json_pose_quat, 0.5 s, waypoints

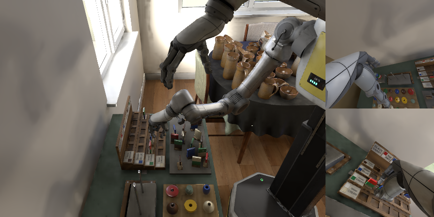R 648 -335 131, 3 -1 -100, 88 -47 3, 8, tips 16 34 134, 16 68 136, 7 47 80, -11 44 72. L 648 -88 598, 0 0 -100, -100 0 0, 104, tips 9 10 133, 25 -112 135, 6 -113 135, -11 -113 131. Base. Camera 898 336 888, -30 -71 -64, -91 41 -3
{"right": {"position": [0.648, -0.335, 0.131], "rotation": [0.011, 0.858, 0.513, 0.012], "gripper": 0.008, "thumb": [0.016, 0.034, 0.134], "index": [0.016, 0.068, 0.136], "middle": [0.007, 0.047, 0.080], "ring": [-0.011, 0.044, 0.072]}, "left": {"position": [0.648, -0.088, 0.598], "rotation": [0.001, 0.707, -0.707, -0.002], "gripper": 0.104, "thumb": [0.009, 0.010, 0.133], "index": [0.025, -0.112, 0.135], "middle": [0.006, -0.113, 0.135], "ring": [-0.011, -0.113, 0.131]}, "base": [0.000, 0.000, 0.000]}

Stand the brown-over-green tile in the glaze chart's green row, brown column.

{"right": {"position": [0.455, -0.275, 0.106], "rotation": [0.015, 0.879, 0.477, 0.007], "gripper": 0.007, "thumb": [0.015, 0.034, 0.134], "middle": [0.006, 0.047, 0.080]}, "left": {"position": [0.648, -0.088, 0.599]}}
